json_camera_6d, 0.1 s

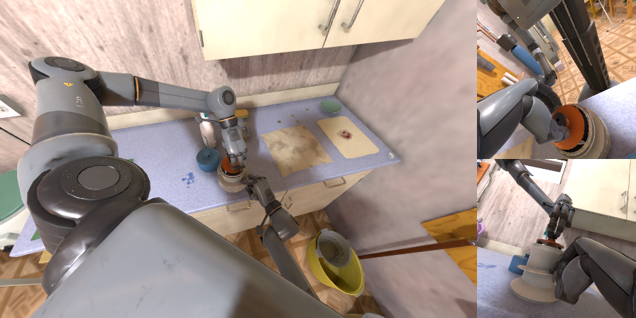R 27 98 655, -60 -16 79, -6 -97 -24, 0, tips 24 44 81, 24 50 125, 6 44 75, -13 40 67. L -21 9 601, 0 59 80, -44 -72 53, 47, tips 17 -14 124, 26 -77 125, 6 -78 124, -13 -40 65. Base. Head 30 54. Camera 647, 0 -59 -81
{"right": {"position": [0.027, 0.098, 0.655], "rotation": [-0.800, 0.192, -0.569, -0.059, -0.968, -0.245], "gripper": 0.000, "thumb": [0.024, 0.044, 0.081], "index": [0.024, 0.050, 0.125], "middle": [0.006, 0.044, 0.075], "ring": [-0.013, 0.040, 0.067]}, "left": {"position": [-0.021, 0.009, 0.601], "rotation": [-0.900, 0.352, -0.259, -0.437, -0.723, 0.535], "gripper": 0.047, "thumb": [0.017, -0.014, 0.124], "index": [0.026, -0.077, 0.125], "middle": [0.006, -0.078, 0.124], "ring": [-0.013, -0.040, 0.065]}, "base": [0.000, 0.000, 0.000], "head": [0.523, 0.941]}

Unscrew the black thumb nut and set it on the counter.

{"right": {"position": [0.028, 0.102, 0.660], "rotation": [-0.803, 0.190, -0.565, -0.064, -0.970, -0.236], "gripper": 0.000, "thumb": [0.024, 0.044, 0.080], "index": [0.023, 0.044, 0.122], "middle": [0.006, 0.043, 0.075], "ring": [-0.013, 0.040, 0.067]}, "left": {"position": [-0.022, 0.008, 0.601], "rotation": [-1.000, -0.027, 0.013, 0.029, -0.808, 0.589], "gripper": 0.045, "thumb": [0.017, -0.015, 0.123], "index": [0.026, -0.077, 0.125], "middle": [0.006, -0.078, 0.124], "ring": [-0.013, -0.040, 0.066]}, "base": [0.000, 0.000, 0.000], "head": [0.523, 0.941]}
